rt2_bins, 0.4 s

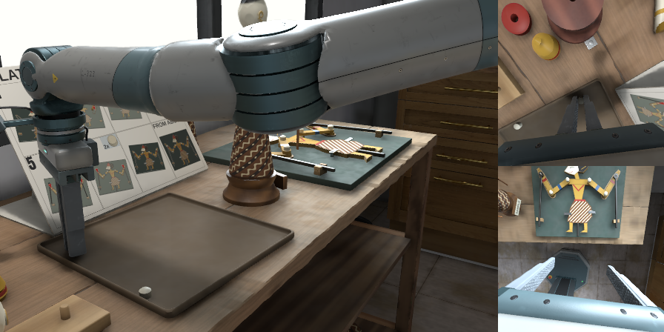R 416 -112 286, 0 0 -100, 0 -100 0, 128. L 631 656 20, 0 0 -100, 96 -29 0, 15. Base. Camera -10 1003 365, 61 -73 -31, -76 -65 0

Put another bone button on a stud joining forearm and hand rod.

0 128 128 128 128 128 128 0 124 124 162 128 128 121 255 128 128 128
